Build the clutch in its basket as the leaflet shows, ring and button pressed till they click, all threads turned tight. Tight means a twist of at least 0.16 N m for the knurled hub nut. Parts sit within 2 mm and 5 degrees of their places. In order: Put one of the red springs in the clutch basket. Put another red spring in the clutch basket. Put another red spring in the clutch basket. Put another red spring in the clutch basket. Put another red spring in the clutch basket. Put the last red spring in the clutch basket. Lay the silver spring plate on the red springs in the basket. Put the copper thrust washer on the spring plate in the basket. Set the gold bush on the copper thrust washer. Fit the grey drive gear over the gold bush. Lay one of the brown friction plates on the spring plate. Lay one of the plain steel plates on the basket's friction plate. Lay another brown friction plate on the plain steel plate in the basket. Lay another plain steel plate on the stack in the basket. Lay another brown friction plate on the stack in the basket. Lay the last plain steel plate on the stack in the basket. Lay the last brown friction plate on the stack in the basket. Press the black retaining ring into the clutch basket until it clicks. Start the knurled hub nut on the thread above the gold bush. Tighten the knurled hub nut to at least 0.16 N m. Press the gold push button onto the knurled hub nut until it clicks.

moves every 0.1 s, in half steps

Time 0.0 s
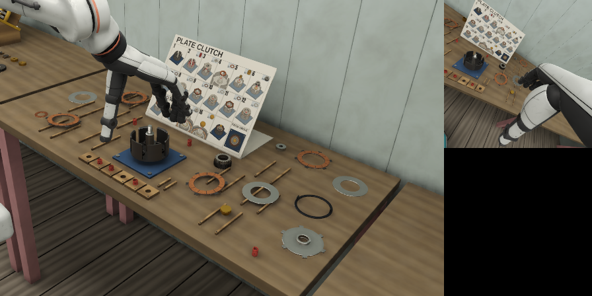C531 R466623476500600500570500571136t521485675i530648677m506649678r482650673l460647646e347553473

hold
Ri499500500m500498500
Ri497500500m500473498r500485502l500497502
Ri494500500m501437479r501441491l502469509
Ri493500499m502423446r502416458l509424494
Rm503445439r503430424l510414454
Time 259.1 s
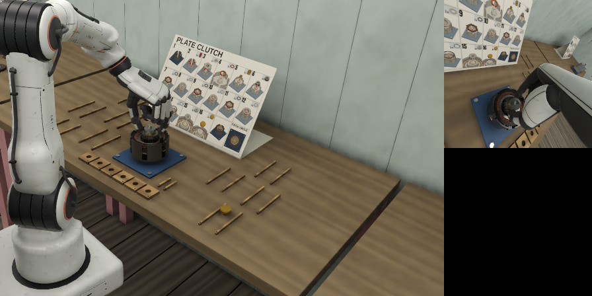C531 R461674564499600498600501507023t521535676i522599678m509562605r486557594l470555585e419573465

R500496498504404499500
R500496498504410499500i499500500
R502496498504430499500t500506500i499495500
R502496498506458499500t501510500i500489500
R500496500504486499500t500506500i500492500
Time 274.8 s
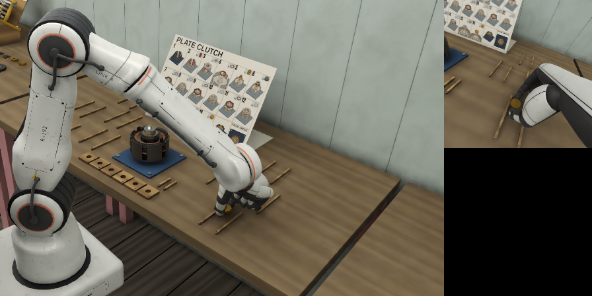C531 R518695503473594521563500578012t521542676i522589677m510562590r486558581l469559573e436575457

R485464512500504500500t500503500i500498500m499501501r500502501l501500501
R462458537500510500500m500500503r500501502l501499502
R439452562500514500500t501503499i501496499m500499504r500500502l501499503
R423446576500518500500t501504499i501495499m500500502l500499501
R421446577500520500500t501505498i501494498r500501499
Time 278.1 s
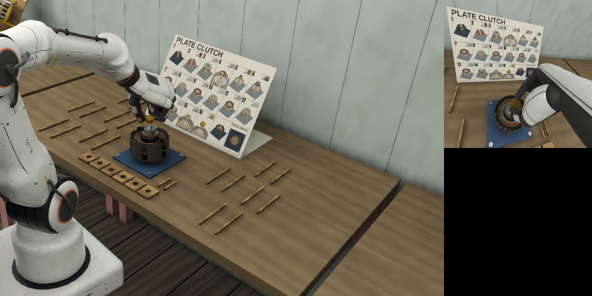C531 R461665563487594532593501537012t522543676i522589678m509564589r486561579l469559573e411577432

R498508500
R500510500
R502510500
R504510499
R506508499500502498500
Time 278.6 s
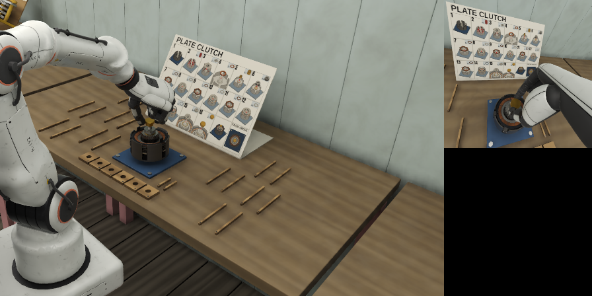C531 R461668564487594531593500537012t522543676i522589678m509564589r486561579l469559573e412576433

R504506499
R500504498500500500500t502509498
R500504498
hold
hold
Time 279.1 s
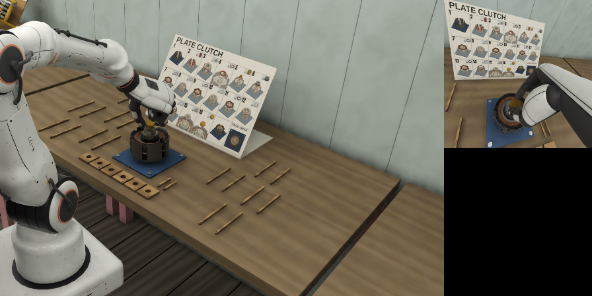C531 R461669563488594531593500536012t523543676i522589678m509564589r486561579l469559573e412576434

hold
R500502500t501517496i502483495m500500502r500500501l501500501
R500506500t503529491i505472490r500500502
R502508498t504534487i506467486m500500501r500500501
R502510498t504535487i506466486m500500499r500500499l501500500
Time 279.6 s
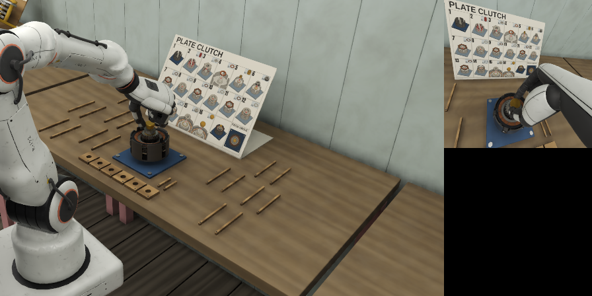C531 R461670563488594531593500536011t523544676i525588678m509564591r486561581l469559573e412576434

R500512500l500500499
R500512502t505535487i497467486
R504512501t506533488i487480491r499501499
R508514497i488486493
Ri490484492m500501499
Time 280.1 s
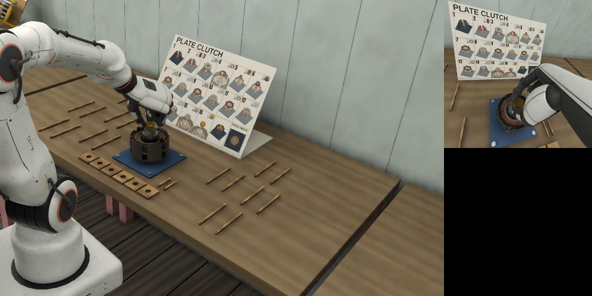C531 R459669565488594533593499537000t517549674i530575674m509563590r485561580l468559573e412576435

R514520486t508533488i498478490
hold
Rt500525490i503482492
R511522472t500521493i503487495
R511512474t499518494i501490496
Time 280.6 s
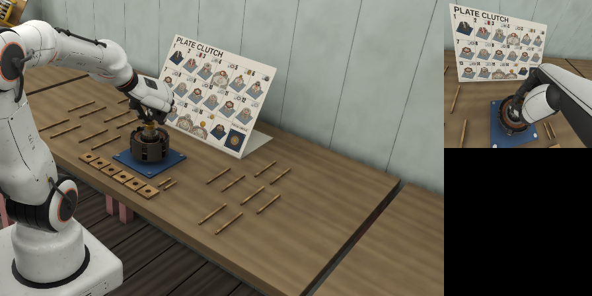C531 R460669566488594533593499537000t527555674i528570673m509564589r485561580l468559572e412576435

R509502479t497516495i499491497
R511500478t496507498i498498499m500499504r500499502l501499502
R511498476t496493501i497512502m500497510r501497509l501499503
R511496476t495483502i495523503m499499510r500498507l501497510
R513492478t495482502i495526504m499498511r500498510
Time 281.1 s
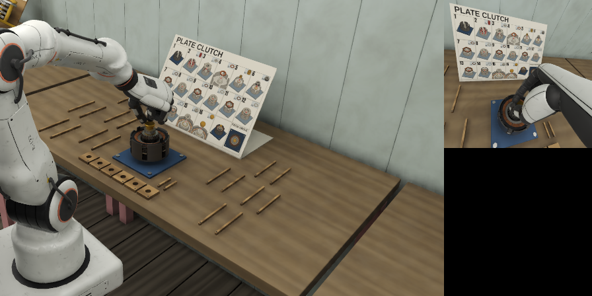C531 R459668566487594532593500537000t524549675i526575674m509562597r486558587l469557577e412576434

R515478478t497486501i494528504m499500508r500499507
R503466492t500498501i497510502m500499505r500498505l501499503
R491444491t500496500i499503500m500501502r500500502l501500502
R483426480t500492500i500504500r500500501
R468414458t500489500i500506500
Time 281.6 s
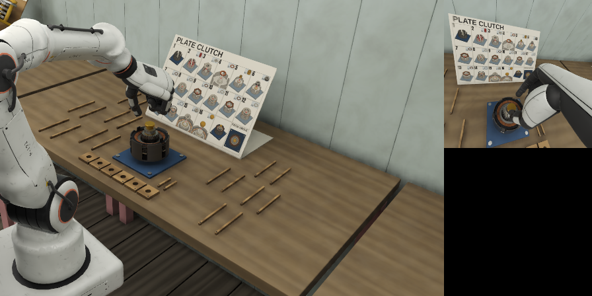C531 R460656561488594531593500536026t521534677i521601678m509562605r486557594l470556584e410578427

R454418441i500506500
R461444451
R483476476
Rt500499500
hold
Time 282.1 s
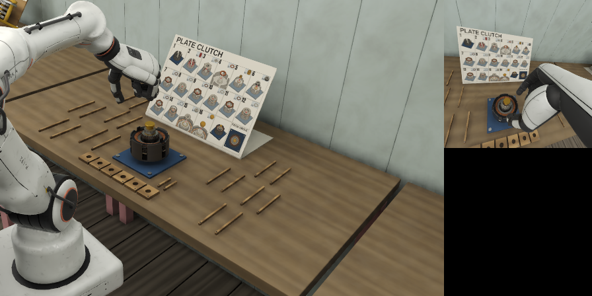C531 R452644552489594532593499536037t521526677i521607678m509562605r486557594l470556585e410584415

hold
hold
hold
hold
hold
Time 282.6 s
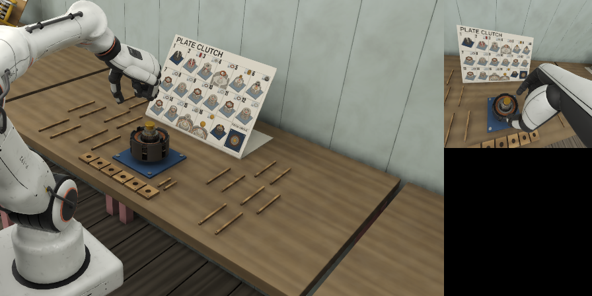C531 R452644552488594531593500536038t521526677i521607678m509562605r486557594l470556585e410584415

hold
hold
hold
hold
hold
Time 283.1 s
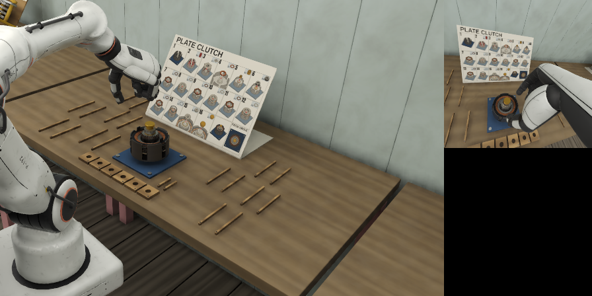C531 R452644552488594531593500536038t521526677i521607678m509562605r486557594l470556585e410584415

done
